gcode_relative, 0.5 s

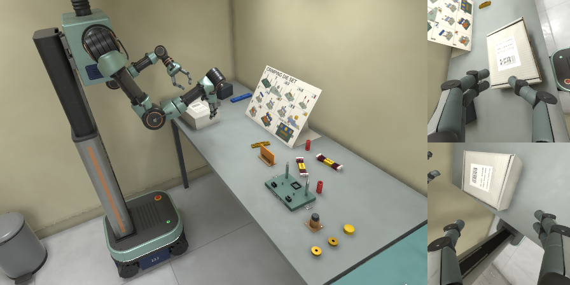R 460 -142 172, -10 59 -80, 39 -72 -57, 122, tips 0 -70 146, 12 69 147, -12 69 146. L 481 157 182, 32 -60 -73, -89 7 -45, 32, tips 0 25 146, 12 -24 147, -12 -24 147. Base. Camera 18 -1342 815, 31 77 -56, 90 -42 -9

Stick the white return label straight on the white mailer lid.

T1 G91 G1 X27.9 Y102.6 Z2.8 A15.7 B11.4 C-5.3 S122.4
T2 G91 G1 X28.1 Y-46.8 Z-47.3
